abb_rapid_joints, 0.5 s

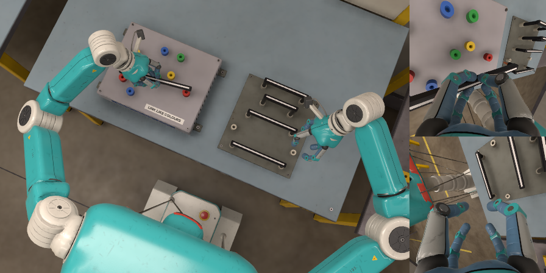R joints 82 55 -61 80 121 -104 118, 457 -218 239, -39 30 -87, 26 -87 -41, 45, tips 0 -29 123, 29 0 123, 0 29 123, -28 0 123. L joints 45 46 -16 99 -99 99 4, 494 240 159, 11 -48 -87, 75 -54 39, 15, tips 0 10 122, 12 0 123, 0 -19 122, -18 0 124. Torso joints 422. Base. Camera 204 -30 1364, 15 6 -99, 38 -93 1
T_ROB_R: MoveAbsJ [82.4,55.3,-60.6,79.9,121.4,-104.4,118.4], vmax, fine, tool0;
T_ROB_R: g_MoveTo 44.8;
T_ROB_R: Set_thumb [0.0,-28.9,123.2];
T_ROB_R: Set_index [29.3,0.0,123.0];
T_ROB_R: Set_middle [0.0,29.3,122.9];
T_ROB_R: Set_ring [-28.5,0.0,122.6];
T_ROB_L: MoveAbsJ [44.8,46.0,-16.0,99.4,-98.5,98.6,3.6], vmax, fine, tool0;
T_ROB_L: g_MoveTo 15.1;
T_ROB_L: Set_thumb [0.0,9.6,121.5];
T_ROB_L: Set_index [11.7,0.0,122.6];
T_ROB_L: Set_middle [0.0,-19.0,121.5];
T_ROB_L: Set_ring [-17.8,0.0,123.8];
Set_torso [421.8];
Set_base [0.0,0.0,0.0];

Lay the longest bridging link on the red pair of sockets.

T_ROB_R: g_MoveTo 44.7;
T_ROB_R: Set_thumb [0.0,-29.6,122.7];
T_ROB_R: Set_index [29.6,0.0,123.2];
T_ROB_R: Set_middle [0.0,30.1,123.5];
T_ROB_R: Set_ring [-28.7,0.0,122.6];
T_ROB_L: MoveAbsJ [43.4,47.2,-16.3,97.9,-97.3,99.0,4.2], vmax, fine, tool0;
T_ROB_L: g_MoveTo 0.3;
T_ROB_L: Set_thumb [0.0,-9.5,107.5];
T_ROB_L: Set_index [-19.3,0.0,97.6];
T_ROB_L: Set_middle [0.0,10.1,102.5];
T_ROB_L: Set_ring [17.0,0.0,98.6];
